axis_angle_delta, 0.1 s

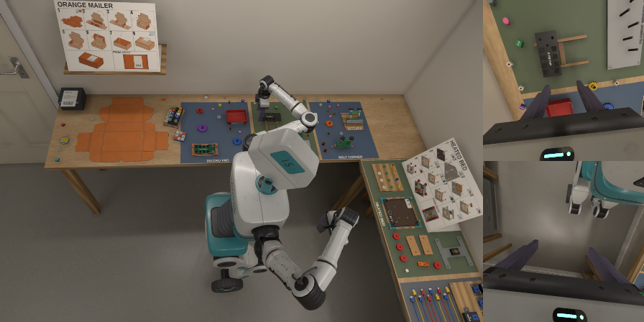R 303 -217 1064, 0 0 -100, 0 100 0, 128. L 167 601 876, 0 -1 -100, -4 -100 1, 68. Base. Camera -224 -586 2394, 14 50 -86, 99 -11 10

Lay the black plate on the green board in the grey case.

right position: 0.0 0.0 0.0
left position: 5.5 1.8 0.0; rotation: 0.68 -0.21 -0.71 0.7
